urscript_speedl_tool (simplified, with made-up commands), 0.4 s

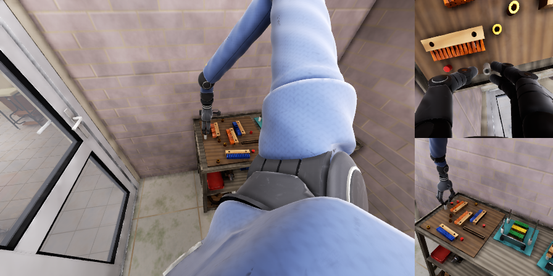R 0 641 731, 1 100 0, -16 0 -99, 25, tips 0 -25 177, 15 23 178, -15 24 179. Base. Head -46 44. Camera 735, 0 71 71, 100 0 0

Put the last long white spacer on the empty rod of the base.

speedl(in_tool([-0.016, 0.004, 0.004, 0.00, 0.00, 0.00]), a=5)
rq_move(212)
set_thumb([0.000, 0.000, 0.000])
set_index([0.000, 0.000, 0.000])
set_middle([0.000, 0.000, 0.000])
set_base([0.000, 0.000, 0.000])
set_head([0.00, 0.00])
